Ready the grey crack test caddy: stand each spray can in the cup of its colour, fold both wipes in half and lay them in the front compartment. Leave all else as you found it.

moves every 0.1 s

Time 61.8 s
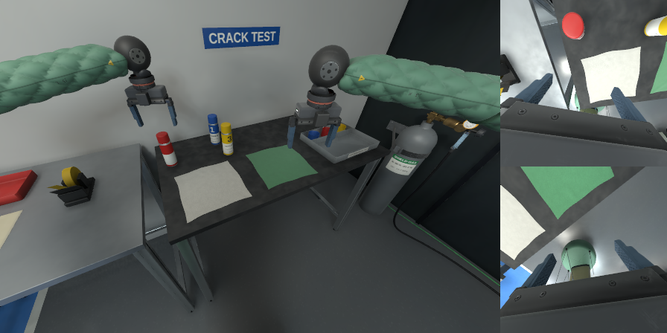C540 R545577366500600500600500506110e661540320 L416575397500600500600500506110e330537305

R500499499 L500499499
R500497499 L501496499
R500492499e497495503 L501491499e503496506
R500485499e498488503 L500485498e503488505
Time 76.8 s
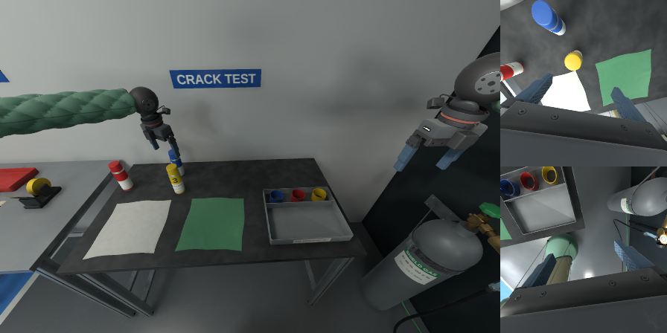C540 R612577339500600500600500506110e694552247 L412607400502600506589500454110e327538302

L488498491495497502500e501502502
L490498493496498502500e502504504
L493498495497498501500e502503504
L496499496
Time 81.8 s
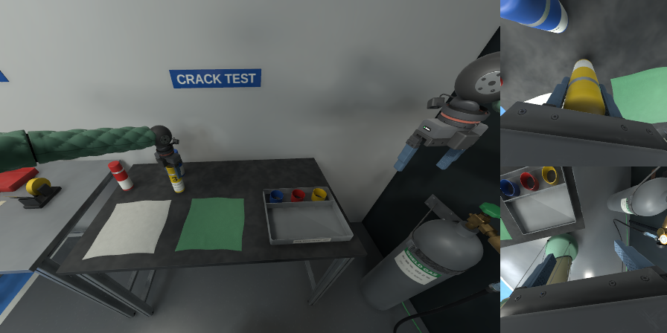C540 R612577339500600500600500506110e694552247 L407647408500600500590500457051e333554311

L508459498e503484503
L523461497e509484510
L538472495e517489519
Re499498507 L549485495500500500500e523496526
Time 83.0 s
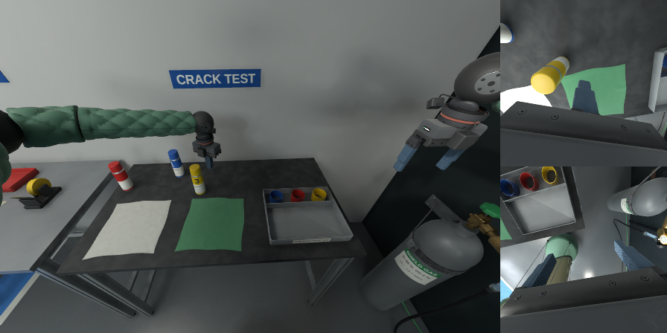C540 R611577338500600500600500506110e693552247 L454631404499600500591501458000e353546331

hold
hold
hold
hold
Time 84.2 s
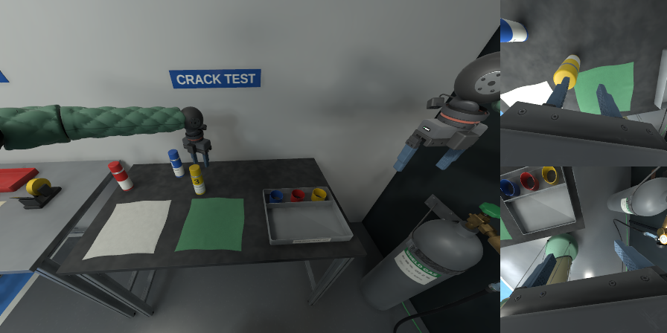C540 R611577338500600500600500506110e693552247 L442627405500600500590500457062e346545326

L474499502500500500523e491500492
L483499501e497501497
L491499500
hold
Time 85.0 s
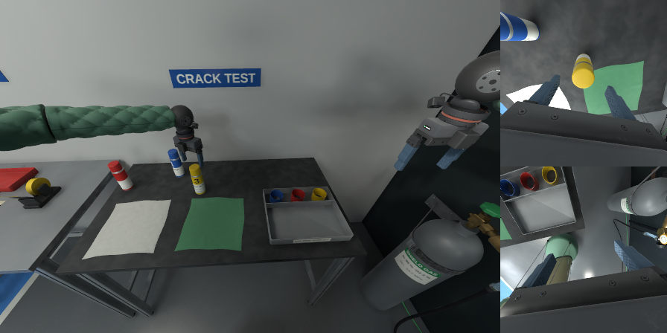C540 R612576339500600500600500506110e693552247 L435626406500600500590500457085e343544322

L499507499
L499516499
L499527499
L499533499501500499500
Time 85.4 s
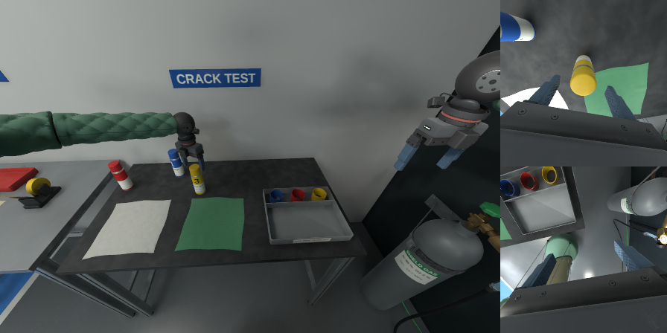C540 R612576339500600500600500506110e693552248 L434633406500600500590500457085e343547323

L499535499e506518507
L499530499e509514509
L499524499
R499499498 L499518498
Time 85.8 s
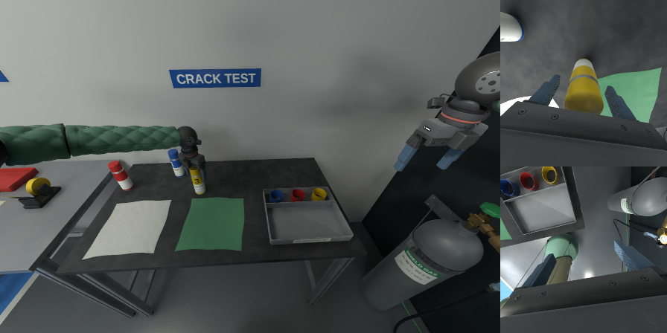C540 R612577338500600500600500506110e693552247 L434648406500600500590500457085e345554324

L499507499
hold
hold
hold
L500498499500500500460
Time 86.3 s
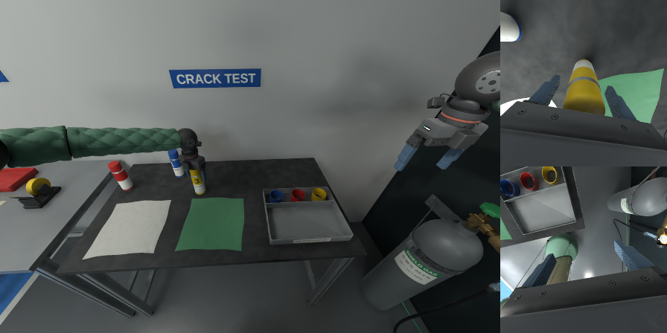C540 R612577339500600500600500506110e693552247 L434649406500600501590500457085e345555324

L500499499500500500460
L499499499500500500460
L499499499500500500460
L499498499500500500490
L499498499500500500490
L499498499500500500490
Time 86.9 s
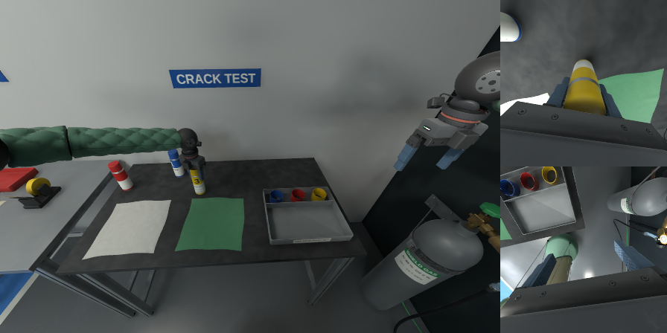C540 R612577339500600500600500506110e693552247 L434649406500600500590500457051e345555324

hold
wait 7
L499489499
L500480499
L502468498e501487501
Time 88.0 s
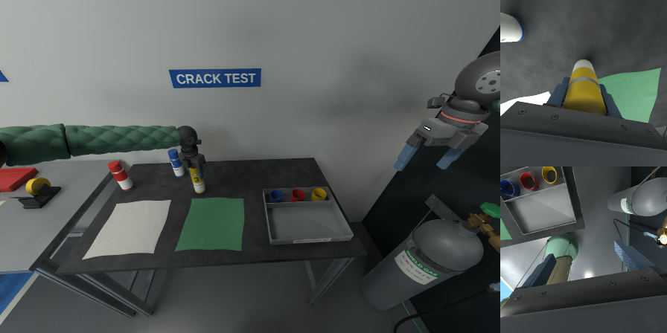C540 R612577338500600500600500506110e693552247 L435646406500600500590500457051e344553324

Re499498507 L506461497e504484504
L521462497e514485512
L536473495e522490519
L548481496e529494525
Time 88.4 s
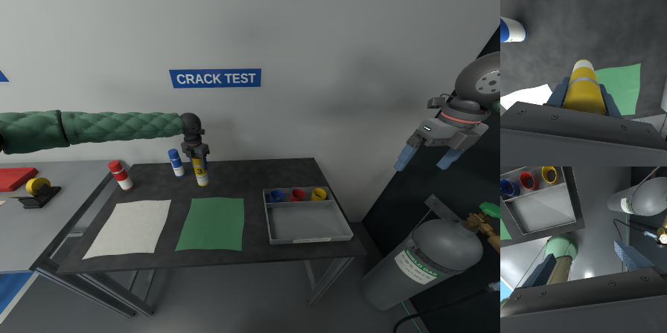C540 R612577339500600500600500506110e694552247 L444631405500600500590500457051e348546327

L551493495e534500528
L552499494e536502528
L552498494e537503527
L552498494e538504526
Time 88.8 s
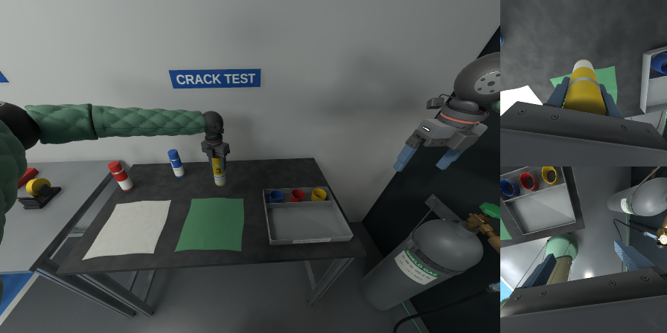C540 R611577338500600500600500506110e693552247 L466631403500600500590500457051e361546337

L552498494e541505526
L552497494e543503525
L553497494e545503524
L552498494e545504522
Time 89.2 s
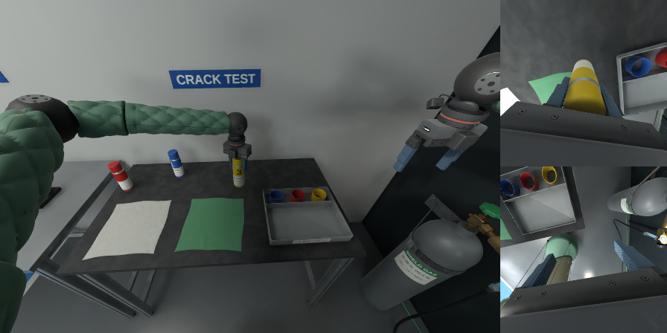C540 R611577338500600500600500506110e693552247 L489631401500600500590500457051e377546347

L551498494e547506521
L551497494e547505519
L551498494e547506517
L552498493e550506516
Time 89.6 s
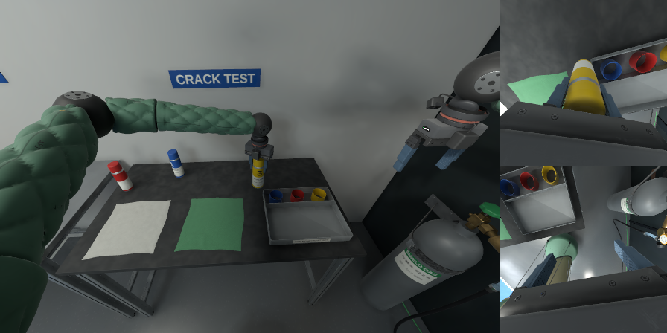C540 R611577338500600500600500506110e693552247 L508631399500600500590500457051e395547354

L551497494e550507514
L551497494e551507512
L552497494e552506510
L551498494e552506508
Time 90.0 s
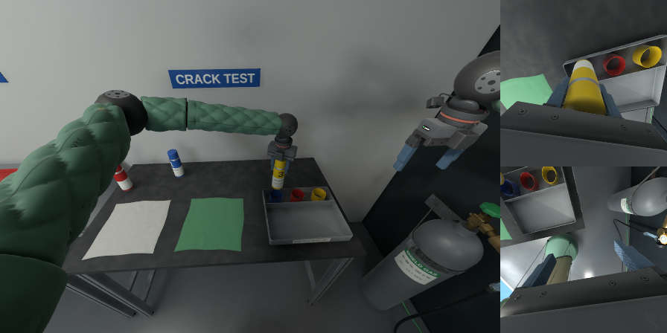C540 R611577338500600500600500506110e692552247 L534630397500600500590500457051e416547359

L551498494e553507506
L551497494e554508504
L552498494e556511502
L551497494e557510500
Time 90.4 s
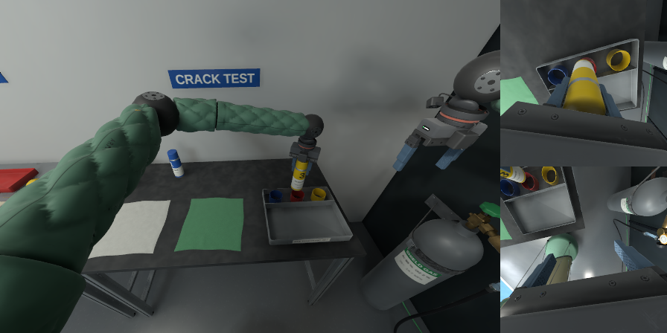C540 R610577338500600500600500506110e692552248 L557631395500600500591500457051e436549361

L550498494e558510498
Re500500503 L546498495e553509495
L541500495e548512494
L528504496e538514495
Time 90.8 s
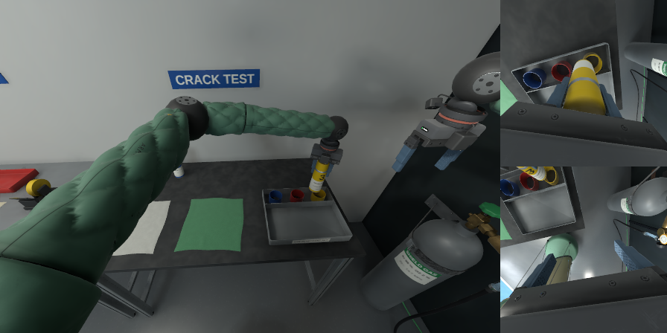C540 R610577338500600500600500506110e692552248 L577631393500600500590500457051e456552360

L517505497e527512496
L506504498e517509497
hold
hold
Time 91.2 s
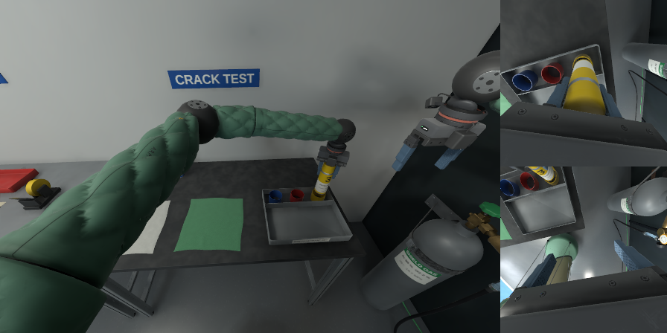C540 R610577338500600500600500506110e691552248 L582634392500600500590500457051e461554359

hold
L498504499
L498510499
L498513498
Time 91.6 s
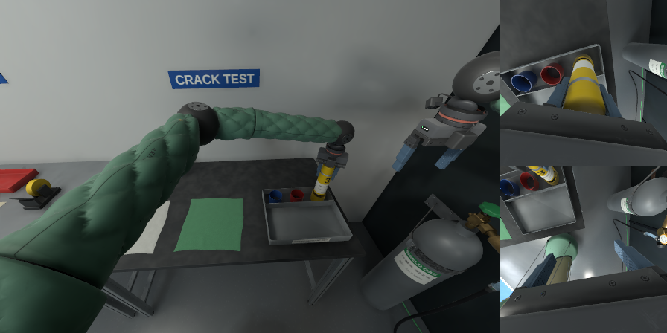C540 R610577338500600500600500506110e692552248 L582636393500600500590500457051e461555359

L499513498
L499514499
L499514499
L499512499e510510497
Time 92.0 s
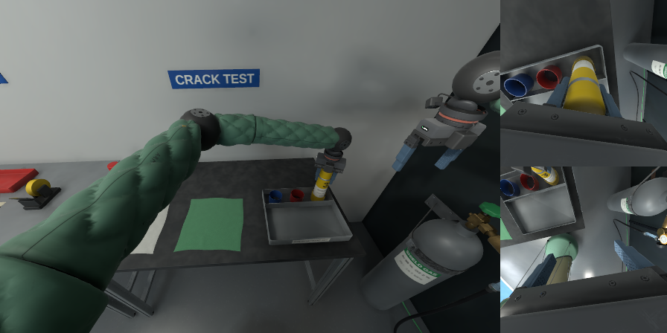C540 R610577338500600500600500506110e692552248 L582643392500600500590500457051e461560359

L499511498
L499509498
L499507498
L499501499
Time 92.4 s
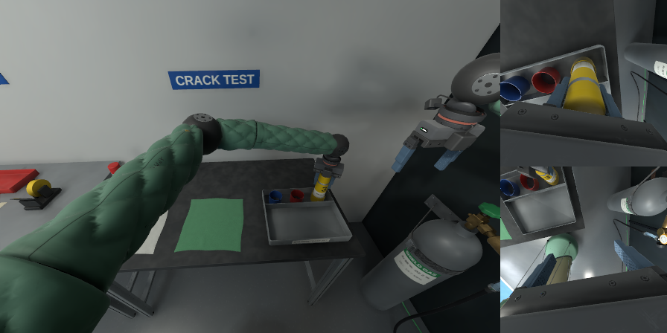C540 R610578338500600500600500506110e692552248 L581649392500600500590500457051e462563358

hold
hold
L499498499500500500534
hold
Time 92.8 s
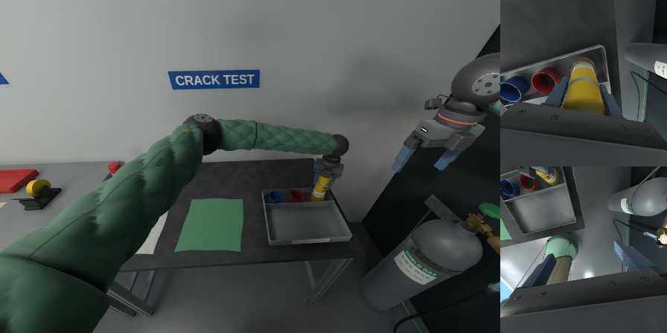C540 R610578338500600500600500506110e692552248 L582649392500600500590500457065e462563358

hold
hold
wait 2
L499497499
L499490499
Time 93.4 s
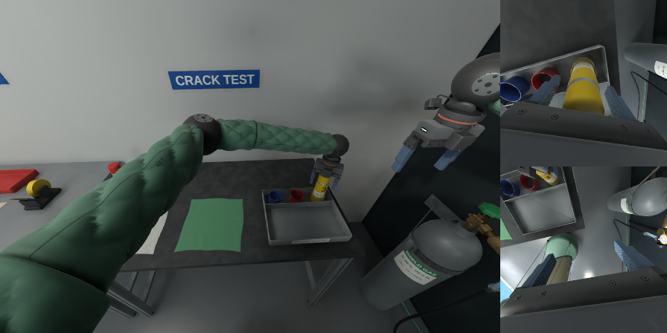C540 R610578338500600500600500506110e692552248 L582649392500600500590500457085e462563358

L499480499
L498466499
L498456498e503479500
L494450498e500474500
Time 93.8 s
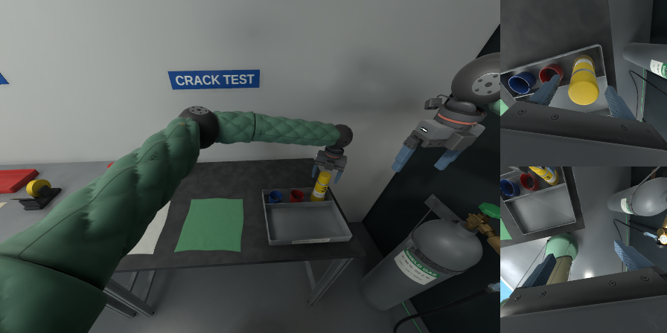C540 R610578338500600500600500506110e692552248 L581637392500600500590500457085e461556359

L487448500
L470461502
L454478503e464491504
L445492504e456495503
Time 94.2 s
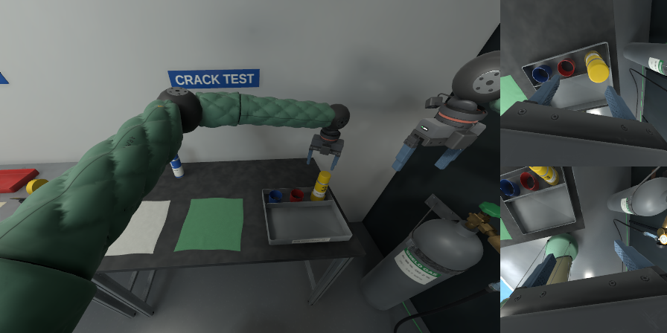C540 R610577338500600500600500506110e691552248 L569620394500600500590500457085e447545361

L444498503e457501502
L443501503e455502500
L443500503
L444500503
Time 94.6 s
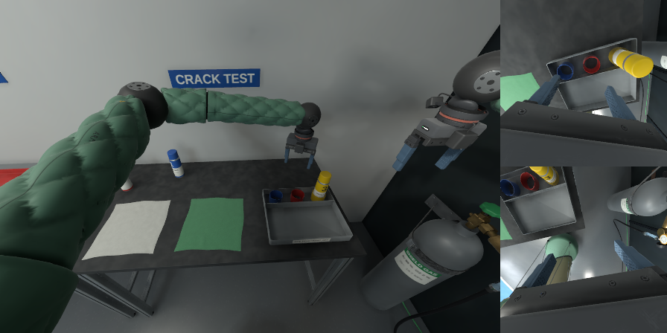C540 R610577338500600500600500506110e692552248 L549620395500600500590500457085e425543360

L445500503e458503495
L443501503e457501493
L444500503e460503492
L443501504e459504490
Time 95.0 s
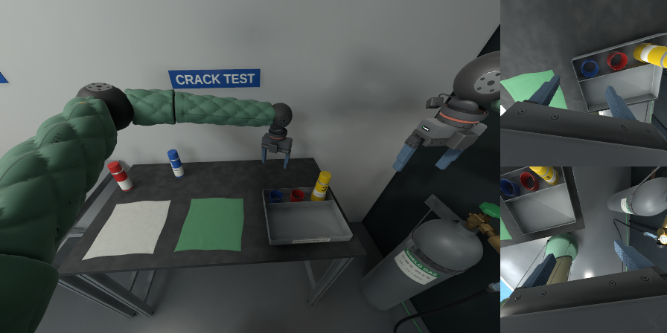C540 R611577338500600500600500506110e692552248 L522621397500600500590500457085e403543356

L444501503e459503488
L443500503e461503487
L444499503e461502485
L443500504e462504484
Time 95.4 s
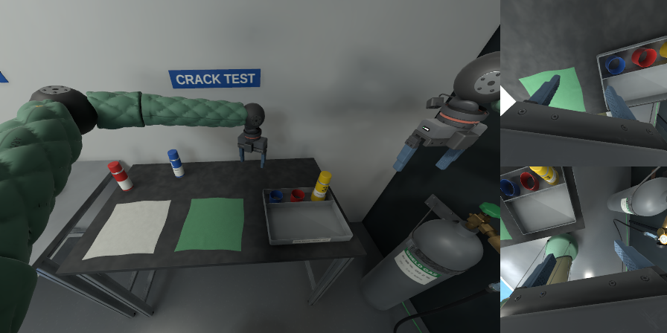C540 R611577338500600500600500506110e693552247 L498622399500600500590500457085e383543350

L443500503e464503483
L444501503
L443500503
L443500503e466504479
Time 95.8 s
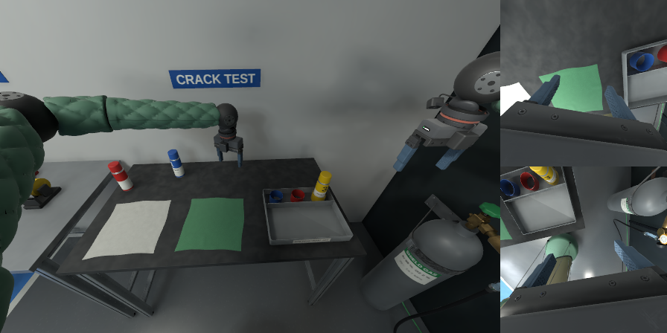C540 R611577338500600500600500506110e693552247 L475622401500600500590500457085e365544340

L443500504e469502479
L443500504e470502478
L443501503500500501500
L443501503
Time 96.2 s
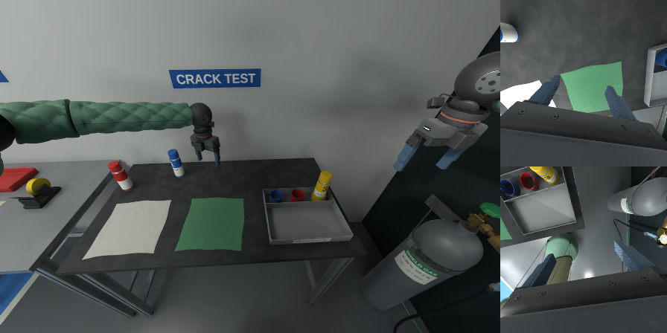C540 R611577338500600500600500506110e693552247 L454623403500600500590500457085e350543329

L443501503e475505478
L443500503e476502477
L444500503e479504479
L443501503e480507479
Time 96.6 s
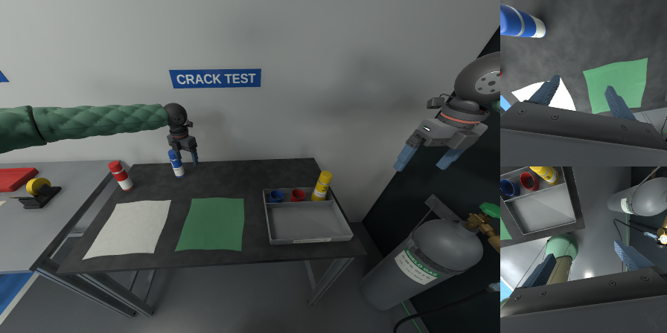C540 R612577339500600500600500506110e693552247 L426624405500600500590500457085e338545317

L445500504e483504481
L444501504e484505481
L444500503e485504481
L444501503e486504481
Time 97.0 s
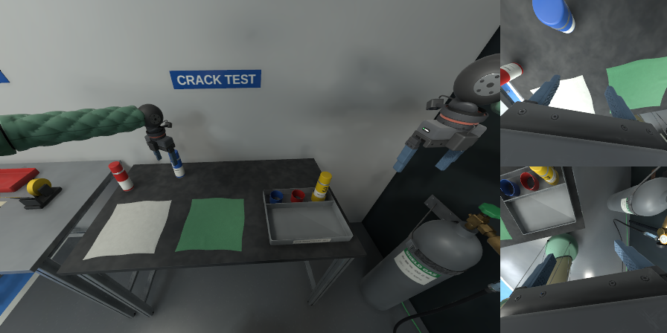C540 R612577339500600500600500506110e694552247 L403625407500600500590500457085e329547306

L444500503e488503483
L444500503e489504484
L444501503e491506487
L443501503e493504489
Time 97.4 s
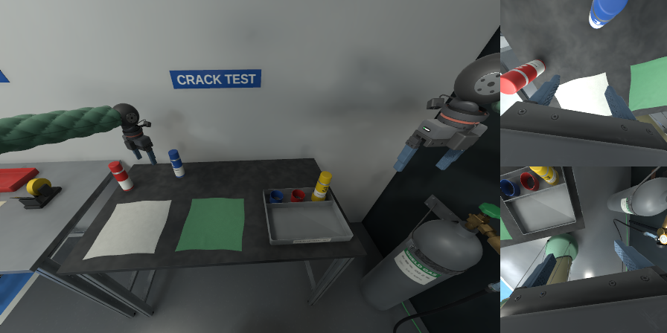C540 R612577339500600500600500506110e694552247 L378626409500600500590500457085e323548297

L444501503e494504490
L444500504e495506492
L445500504e497503495
L448501503
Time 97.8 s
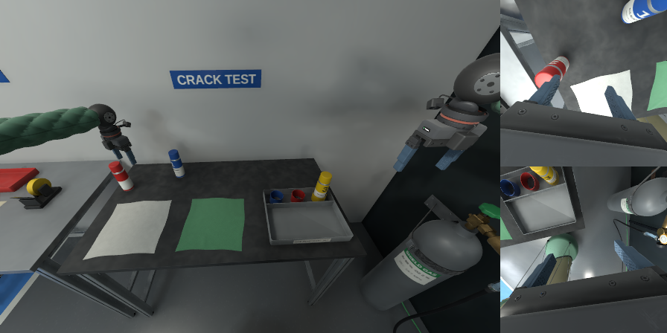C540 R612577339500600500600500506110e694552247 L354627411500600500590500457085e319549291

L453499502
L465499501
L477499501
L489499500
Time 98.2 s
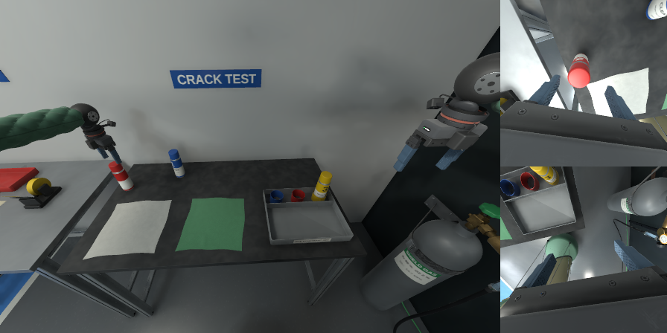C540 R612577339500600500600500506110e694552247 L339627413500600500590500457085e318550289

hold
L500498499
hold
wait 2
L501499499
